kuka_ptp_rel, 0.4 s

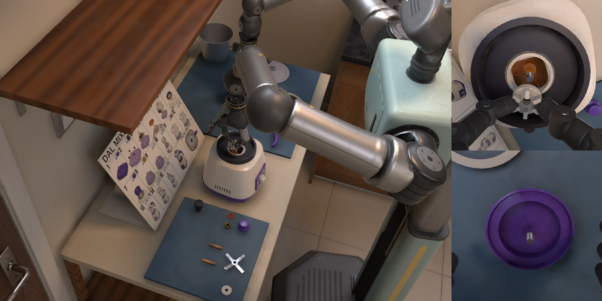R joints 114 66 -131 99 -70 7 54, 486 -454 112, 0 0 -100, 39 92 0, 126, tips 0 -74 145, 23 73 147, 0 73 147, -23 73 147. L joints 112 2 -110 93 -69 21 143, 488 -51 196, 0 0 -100, -79 62 0, 17, tips 0 18 144, 23 -78 145, 0 -17 146, -23 -79 145. Torso joints 811. Base. Camera 427 989 1291, 5 -67 -74, -99 -13 5

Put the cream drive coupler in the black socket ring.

L: PTP_REL {A1 -0.34, A2 -0.16, A3 0.05, A4 0.20, A5 0.08, A6 -0.40, A7 0.37}
L: GRIP(2.2)
